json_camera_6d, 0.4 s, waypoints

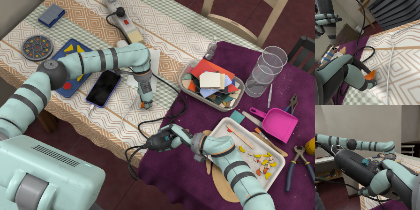R -2 113 1064, -85 41 32, -36 -91 22, 13, tips 8 14 106, 16 45 102, 4 34 92. L -47 -4 1273, -7 44 90, -42 -83 38, 10, tips 13 -22 104, 13 -54 105, 5 -37 57. Base. Camera 1155, 7 -44 -90
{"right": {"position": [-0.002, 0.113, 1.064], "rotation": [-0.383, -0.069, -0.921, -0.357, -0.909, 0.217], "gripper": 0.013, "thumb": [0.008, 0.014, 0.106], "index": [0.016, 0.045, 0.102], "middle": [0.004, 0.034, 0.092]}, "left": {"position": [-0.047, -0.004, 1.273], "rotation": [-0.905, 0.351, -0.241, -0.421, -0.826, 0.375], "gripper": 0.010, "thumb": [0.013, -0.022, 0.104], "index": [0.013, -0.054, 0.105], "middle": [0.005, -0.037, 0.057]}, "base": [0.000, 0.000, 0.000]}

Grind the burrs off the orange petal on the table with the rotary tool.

{"right": {"position": [-0.002, 0.112, 1.063], "rotation": [-0.387, -0.069, -0.920, -0.357, -0.908, 0.218], "gripper": 0.000, "thumb": [0.011, 0.030, 0.105], "index": [0.017, 0.030, 0.095], "middle": [0.005, 0.029, 0.087]}, "left": {"position": [-0.047, -0.004, 1.273], "rotation": [-0.904, 0.353, -0.243, -0.423, -0.826, 0.372], "gripper": 0.009, "thumb": [0.013, -0.022, 0.104], "index": [0.013, -0.054, 0.105], "middle": [0.005, -0.037, 0.057]}, "base": [0.000, 0.000, 0.000]}
